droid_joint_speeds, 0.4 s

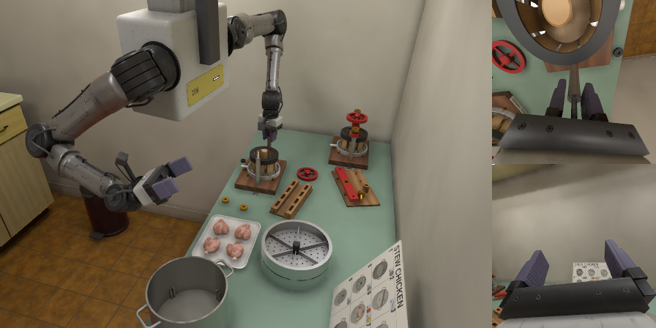R joints -59 10 25 139 -8 44 35, 199 -324 1256, 82 28 49, 28 -96 9, 94. L joints 16 89 -90 127 25 -40 -29, 127 434 969, 0 0 -100, -99 17 0, 27. Torso joints 667. Base. Camera 663 -909 1757, -37 76 -54, 90 44 0

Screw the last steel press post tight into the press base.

[0.00, 0.00, 0.00, 0.00, 0.00, 0.00, 0.00, 0.00, -0.08, 0.00, 0.08, 0.01, -0.01, -0.01, 1.97, 0.71, 0.000, 0.000, 0.000, 0.000]
